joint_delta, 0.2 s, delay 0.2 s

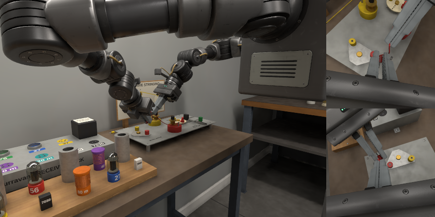R joints 86 7 -101 97 -35 -8 -90, 483 153 134, 7 69 -72, 100 -10 0, 0. L joints 77 59 -99 119 -31 -4 -107, 483 188 105, 26 -66 -70, -93 -36 0, 9. Torso joints 776. Base. Camera -110 659 309, 71 -67 -21, -68 -73 0

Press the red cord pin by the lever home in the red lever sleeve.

R501501501500501500500500 L501498499503496493502516 B500500500
